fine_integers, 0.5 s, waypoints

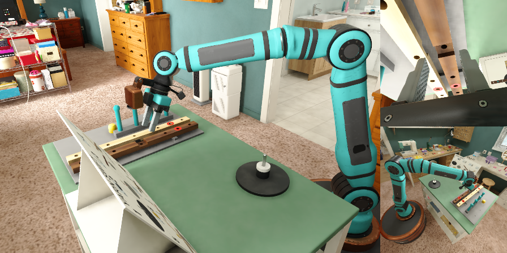R 585 -592 93, 41 -9 -91, 22 98 0, 42. Camera 1105 103 555, -63 -60 -48, -68 73 -3
58472,-59223,9309,2961,26994,-628,4202

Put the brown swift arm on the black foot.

59174,-59373,3804,2957,26998,-633,4202
